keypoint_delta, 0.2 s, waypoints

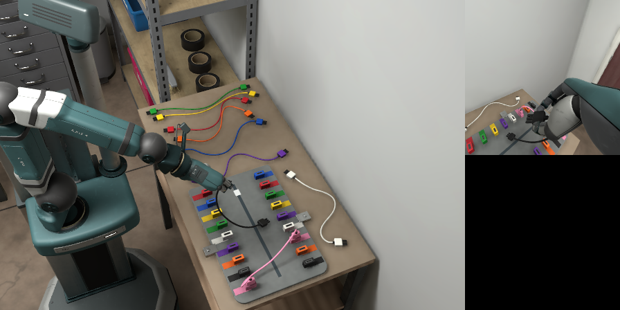R -26 1127 859, 39 83 40, 74 -2 -67, 9, tips 10 30 123, 17 63 126, 7 45 63. Base. Camera 1434, 0 76 65, 100 0 0

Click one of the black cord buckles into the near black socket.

R498516495480516476469517491t509531487i504468484m500500500 B500500500
